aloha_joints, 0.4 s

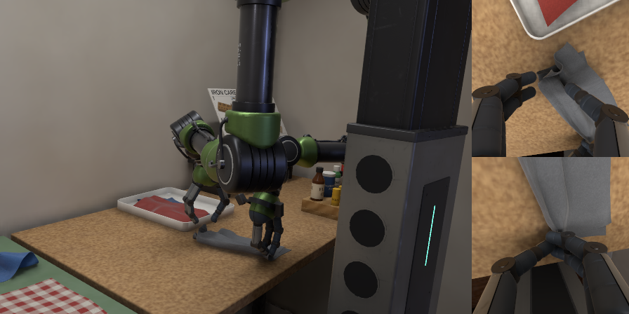R joints -68 -21 112 15 -66 146, 167 31 830, 3 -19 -98, 15 -97 19, 0, tips 0 -3 141, 12 3 143, -12 6 145. L joints -21 -10 108 35 -96 95, 358 61 864, 3 8 -100, -35 -93 -9, 38, tips 0 28 146, 12 -27 147, -12 -27 147. Torso joints 715. Base. Camera -419 752 1226, 69 -70 -19, -71 -71 6
[-0.365, -0.176, 1.891, 0.614, -1.683, 1.662, 0.30, 0.000, 0.028, 0.146, 0.012, -0.027, 0.147, -0.012, -0.027, 0.147, -1.192, -0.372, 1.960, 0.270, -1.155, 2.555, 0.00, 0.000, -0.003, 0.141, 0.012, 0.003, 0.143, -0.012, 0.006, 0.145, 0.715, 0.000, 0.000, 0.000]

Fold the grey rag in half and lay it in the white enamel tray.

[-0.342, -0.254, 1.952, 0.613, -1.471, 1.919, 0.30, 0.000, 0.028, 0.146, 0.012, -0.027, 0.147, -0.012, -0.027, 0.147, -1.192, -0.372, 1.961, 0.270, -1.155, 2.555, 0.00, 0.000, 0.009, 0.135, 0.012, -0.004, 0.140, -0.012, -0.006, 0.139, 0.715, 0.000, 0.000, 0.000]
